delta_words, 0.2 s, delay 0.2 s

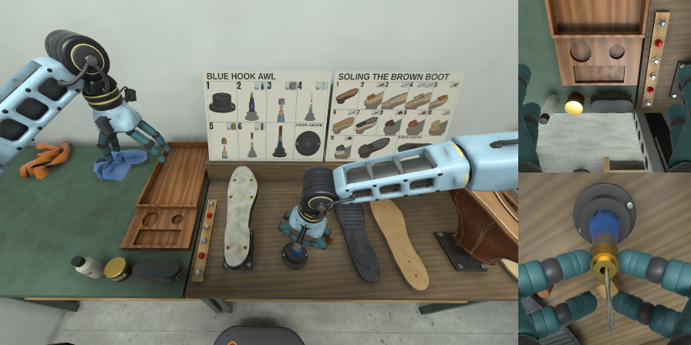R 117 529 234, 0 100 0, -89 0 45, 15, tips 19 -15 109, 19 16 109, -19 13 108, -19 -14 108. L -304 338 370, 0 100 0, 100 0 -2, 112, tips 19 66 131, 19 -66 131, -19 -66 131, -19 66 131. Base. Camera 625, 0 74 67, 100 0 0

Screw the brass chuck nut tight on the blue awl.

R right 3 near 3 cw 13 close 15t500509495i500488492m500491494r500509494 L right 0 tipaway 0 B500500500
